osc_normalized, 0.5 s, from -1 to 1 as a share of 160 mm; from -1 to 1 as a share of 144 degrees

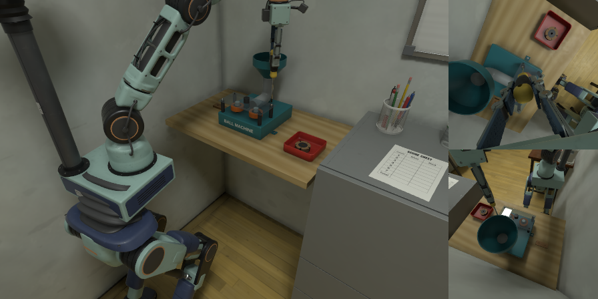R 543 -247 1098, 0 0 -100, -83 -56 0, 32. Base. Camera -446 -622 1425, 70 43 -57, 50 -86 -2

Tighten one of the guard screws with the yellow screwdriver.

[-0.008, 0.004, -0.112, 0.000, 0.000, -0.014, 0.67, 0.000, 0.000, 0.000]
